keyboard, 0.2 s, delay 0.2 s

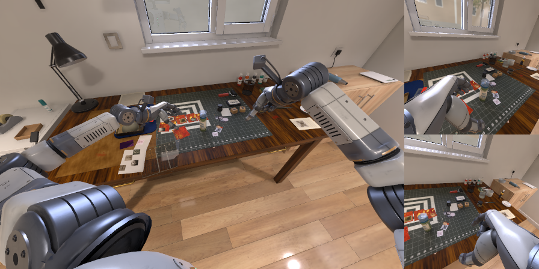R 186 296 411, -35 91 20, 52 1 86, 48, tips 15 4 125, 15 89 125, 6 44 75, -10 40 66, -22 39 59. L -110 383 470, 67 73 10, -2 15 -99, 74, tips 15 -2 124, 21 -91 126, 4 -91 125, -12 -92 122, -27 -93 108. Camera 562, 0 71 70, 100 0 0

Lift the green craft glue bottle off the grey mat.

R> a5 f5 w3 i1 j1 x1 L> d4 f9 w10 q1 l3 x1
